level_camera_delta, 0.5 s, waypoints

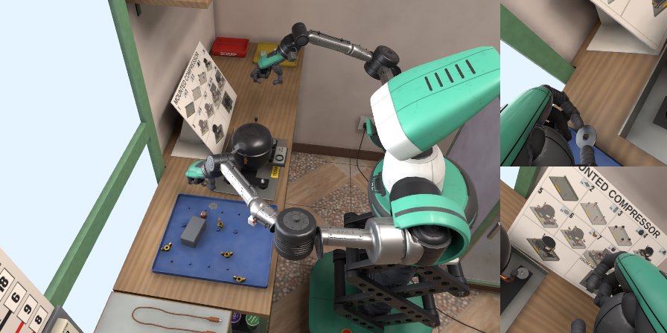R 63 811 1183, 1 100 -1, -99 1 14, 25, tips 16 19 107, 17 74 108, 6 44 74, -10 40 66, -22 39 59. L -155 980 839, -2 100 0, 75 1 -66, 13, tips 17 -27 107, 17 -65 108, 6 -44 68, -10 -41 60, -21 -40 54. Base. Camera 1848, 0 73 69, 100 0 0

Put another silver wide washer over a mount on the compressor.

R500500500t500500500m500500500r500500500l500500500 L541497539500541499497t501498499i500504498m500500500r500499499l500500499 B500500500
